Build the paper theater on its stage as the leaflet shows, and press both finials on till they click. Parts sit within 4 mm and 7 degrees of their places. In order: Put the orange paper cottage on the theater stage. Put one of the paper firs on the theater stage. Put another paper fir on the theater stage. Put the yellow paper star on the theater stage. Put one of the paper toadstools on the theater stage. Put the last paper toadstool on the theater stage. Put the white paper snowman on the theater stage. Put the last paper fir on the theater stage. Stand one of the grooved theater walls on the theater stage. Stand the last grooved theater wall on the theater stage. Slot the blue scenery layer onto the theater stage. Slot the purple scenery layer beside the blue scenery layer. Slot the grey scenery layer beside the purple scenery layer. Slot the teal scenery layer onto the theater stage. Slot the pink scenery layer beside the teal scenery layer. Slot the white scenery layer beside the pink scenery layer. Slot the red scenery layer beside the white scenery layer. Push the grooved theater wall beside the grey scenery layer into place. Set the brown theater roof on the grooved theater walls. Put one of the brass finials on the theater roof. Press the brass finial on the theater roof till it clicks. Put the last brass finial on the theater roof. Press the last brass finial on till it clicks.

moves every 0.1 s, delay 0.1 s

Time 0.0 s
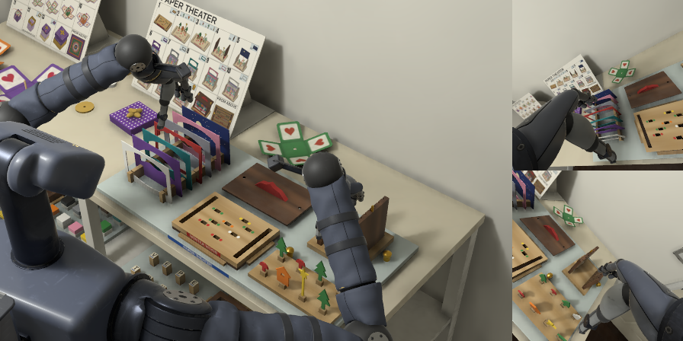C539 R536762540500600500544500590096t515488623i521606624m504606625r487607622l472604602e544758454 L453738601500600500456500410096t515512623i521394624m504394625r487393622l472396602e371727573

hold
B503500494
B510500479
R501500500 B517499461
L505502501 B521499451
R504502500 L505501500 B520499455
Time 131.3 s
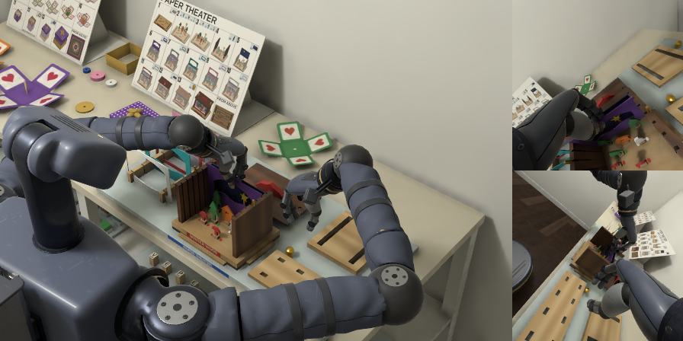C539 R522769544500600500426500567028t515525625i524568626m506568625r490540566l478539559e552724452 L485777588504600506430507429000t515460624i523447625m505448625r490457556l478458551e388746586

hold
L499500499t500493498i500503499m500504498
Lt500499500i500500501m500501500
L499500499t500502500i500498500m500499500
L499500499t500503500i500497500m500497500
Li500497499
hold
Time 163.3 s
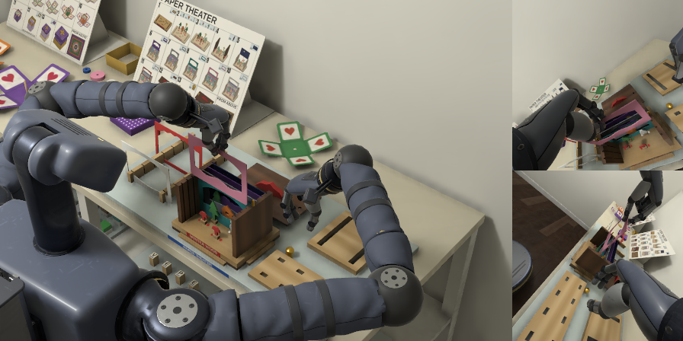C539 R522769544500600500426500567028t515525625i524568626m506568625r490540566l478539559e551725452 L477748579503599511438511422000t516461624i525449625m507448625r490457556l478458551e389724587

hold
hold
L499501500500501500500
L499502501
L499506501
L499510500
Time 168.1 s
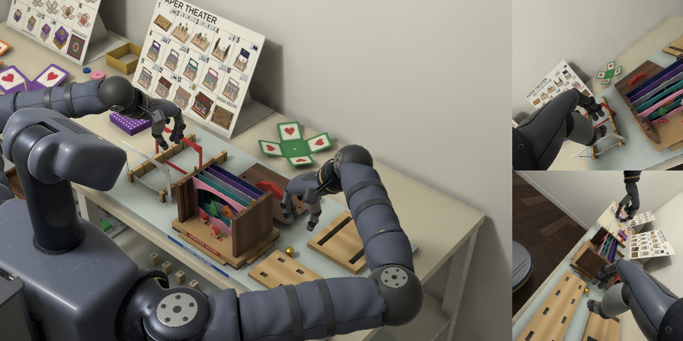C539 R522769544500600500426500567028t515525625i524568626m506568625r490540566l478539559e551725452 L444762609505600507434509425015t515468624i524438625m507438625r490459564l479461558e344733581

L466521532
L473531525500501500500r500501501
L484538515500501500500r500501501
L493537507e492507495
L498528501e497504498
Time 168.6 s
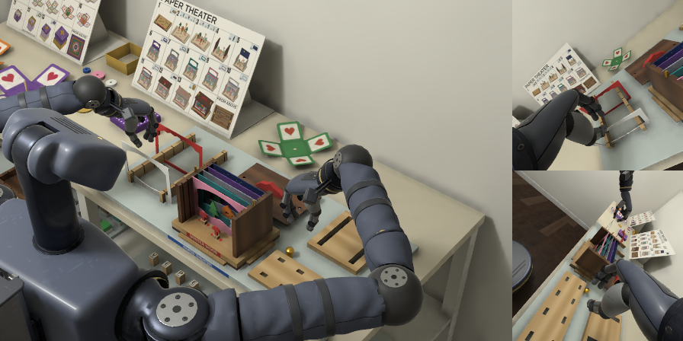C539 R522769544500600500426500567028t515525625i524568626m506568625r490540566l478539559e551725452 L430777622505600506433508426015t515468624i524438625m507438625r490460566l478461560e334737575

L500517500e498502499
L500508500
L500503500
hold
hold
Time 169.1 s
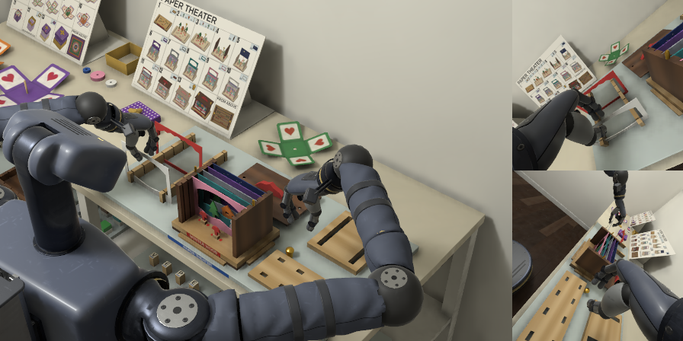C539 R522769544500600500426500567028t515525625i524568626m506568625r490540566l478539559e551725452 L429784623505600506433508426015t515468624i524438625m507438625r490460566l478461560e334738575

hold
L500501498
L500501497499499500500t500497500i500503500m500504500
Lt499496500i500504500
L500500499t499496500i500504500m500505500
L500500499t500496500i500505500m500505500
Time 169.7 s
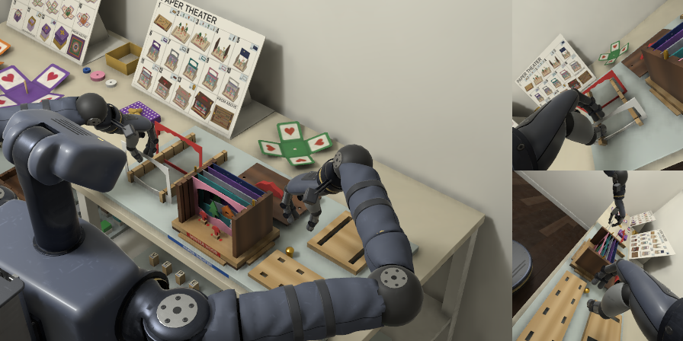C539 R522769544500600500426500567028t515525625i524568626m506568625r490540566l478539559e551725452 L429784622505600505434507425009t515465624i524441625m507442625r490460566l478461560e334738575

Lt500496500i500504500m500505500
Lt500496500i500505500m500505500
Lt500496500i500505500m500504500
Lt500498499i499501499m499501499
Lt501492497i499502499m499503498r500500499l501499498
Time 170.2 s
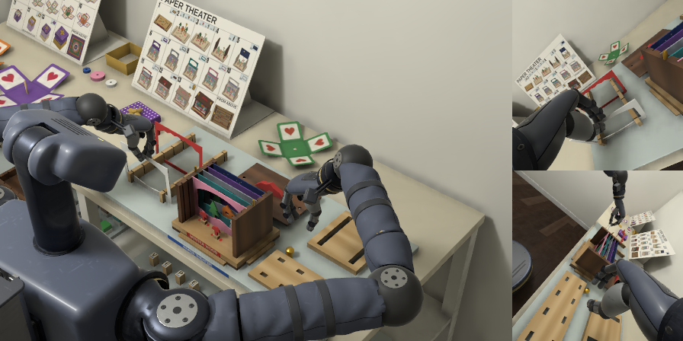C539 R522769544500600500426500567028t515525625i524568626m506568625r490540566l478539559e551725452 L429784622505600505434507425000t515462625i524447626m507447626r490460566l478461560e334738575

Lt502486495i498504498m499506497r500500497
Lt502485494i499506497m499507496l501500497
Li499507497m499508496r500500497l501500497
L500499500r500500497
L500498500t501487495r500500497l500500498
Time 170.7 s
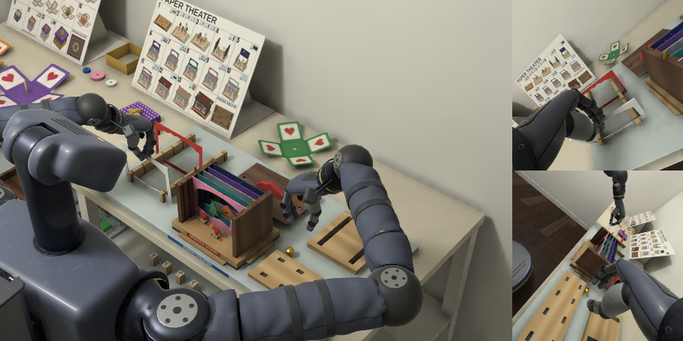C539 R522769544500600500426500567028t515525625i524568626m506568625r490540566l478539559e551725452 L429785622505600505434507425000t515459624i524447625m506447625r490460563l479461557e334738575

L500496500i498506498r500500497l500500498
L500490500
L500482500r500499497l500499498
L500468499
L501457498
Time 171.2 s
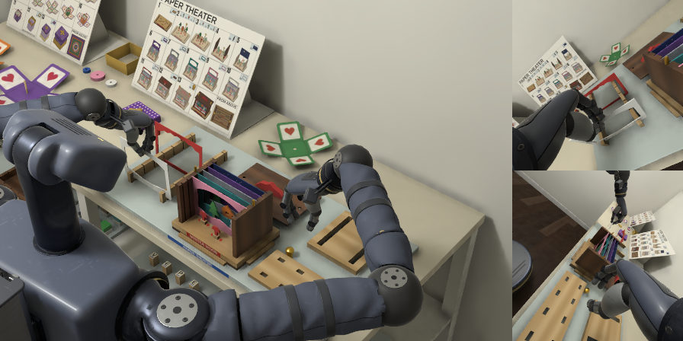C539 R522769544500600500426500567028t515525625i524568626m506568625r490540566l478539559e551725452 L429780622505600505434507425000t515460624i523447625m505447625r490460559l479460553e334737575

L505451495r500499498l500499498
L509450491
L515453485
L520458479r499498499e520485510
L526464473e523485511
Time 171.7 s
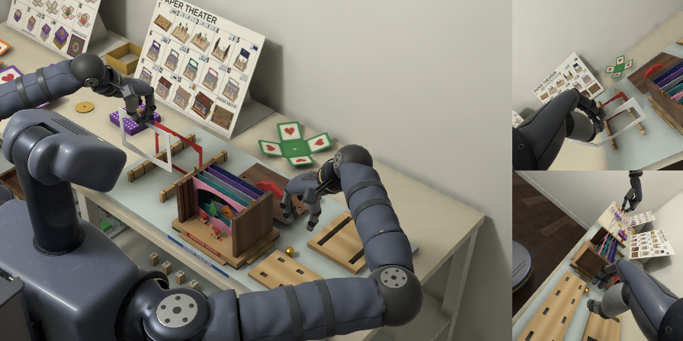C539 R522769544501600500426500567028t515525625i524568626m506568625r490540566l478539559e551725452 L433755618505600506434508425000t515460624i523447625m505448625r490458556l478459551e339731578

L529471469e527484511
L532479465
L534485464
L536489463
L536492462500501500500
